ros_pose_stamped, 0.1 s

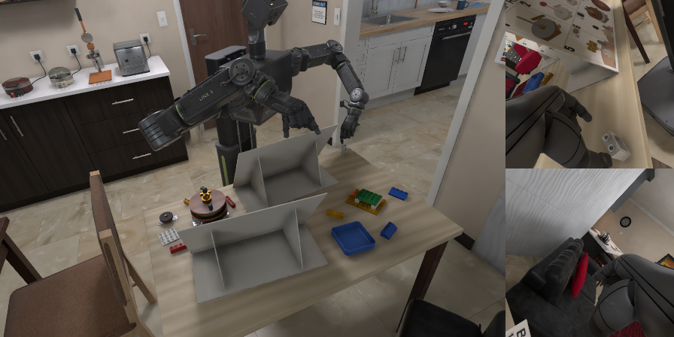R 432 -369 451, 34 0 -94, 94 0 34, 55, tips 12 -7 104, 12 85 105, 5 36 62, -9 34 55, -18 33 50. L 331 272 81, 0 0 -100, 2 100 0, 30, tips 13 -10 105, 12 -69 106, 5 -37 63, -8 -34 56, -18 -33 50. Base. Camera 742 -967 817, -51 64 -57, 81 57 -8
right_pose: {position: {x: 0.4318, y: -0.3688, z: 0.4513}, orientation: {x: 0.698, y: 0.696, z: 0.122, w: 0.120}}
right_gripper: {position: 0.0553}
right_thumb: {thumb_x: 0.0122, thumb_y: -0.0070, thumb_z: 0.1043}
right_index: {index_x: 0.0124, index_y: 0.0854, index_z: 0.1050}
right_middle: {middle_x: 0.0052, middle_y: 0.0364, middle_z: 0.0621}
right_ring: {ring_x: -0.0086, ring_y: 0.0340, ring_z: 0.0552}
right_little: {little_x: -0.0183, little_y: 0.0328, little_z: 0.0499}
left_pose: {position: {x: 0.3315, y: 0.2724, z: 0.0805}, orientation: {x: 0.011, y: 1.000, z: 0.000, w: 0.000}}
left_gripper: {position: 0.0301}
left_thumb: {thumb_x: 0.0126, thumb_y: -0.0101, thumb_z: 0.1047}
left_index: {index_x: 0.0125, index_y: -0.0688, index_z: 0.1055}
left_middle: {middle_x: 0.0049, middle_y: -0.0370, middle_z: 0.0627}
left_ring: {ring_x: -0.0083, ring_y: -0.0337, ring_z: 0.0558}
left_little: {little_x: -0.0183, little_y: -0.0328, little_z: 0.0503}
base: {forward: 0.0000, left: 0.0000, turn_left: 0.000}

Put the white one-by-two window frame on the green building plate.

right_pose: {position: {x: 0.4318, y: -0.3687, z: 0.4513}, orientation: {x: 0.698, y: 0.696, z: 0.122, w: 0.120}}
right_gripper: {position: 0.0551}
right_thumb: {thumb_x: 0.0123, thumb_y: -0.0071, thumb_z: 0.1044}
right_index: {index_x: 0.0124, index_y: 0.0855, index_z: 0.1052}
right_middle: {middle_x: 0.0052, middle_y: 0.0364, middle_z: 0.0622}
right_ring: {ring_x: -0.0086, ring_y: 0.0341, ring_z: 0.0552}
right_little: {little_x: -0.0182, little_y: 0.0328, little_z: 0.0491}
left_pose: {position: {x: 0.3309, y: 0.2726, z: 0.0731}, orientation: {x: 0.010, y: 1.000, z: 0.001, w: 0.000}}
left_gripper: {position: 0.0304}
left_thumb: {thumb_x: 0.0127, thumb_y: -0.0099, thumb_z: 0.1047}
left_index: {index_x: 0.0125, index_y: -0.0690, index_z: 0.1055}
left_middle: {middle_x: 0.0046, middle_y: -0.0370, middle_z: 0.0621}
left_ring: {ring_x: -0.0078, ring_y: -0.0337, ring_z: 0.0553}
left_little: {little_x: -0.0180, little_y: -0.0321, little_z: 0.0498}
base: {forward: -0.0001, left: 0.0000, turn_left: 0.000}
